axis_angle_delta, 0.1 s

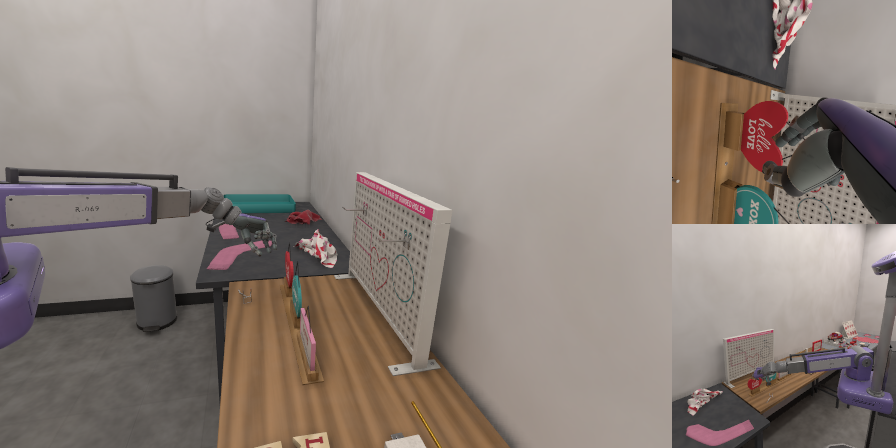R 693 140 160, 16 -70 -70, 96 27 -5, 30, tips 21 30 122, 21 68 123, 4 83 123, -8 25 75, -17 29 66. Base. Camera 276 -807 567, 57 77 -29, 81 -58 6

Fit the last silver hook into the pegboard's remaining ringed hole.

position: -3.2 -0.1 -4.5; rotation: 0.07 0.23 -0.97 9.3; gripper: 3.0; thumb: 0.0 0.0 0.0; middle: 0.0 0.1 0.0; ring: 0.0 0.0 0.0; little: 0.1 0.0 0.1
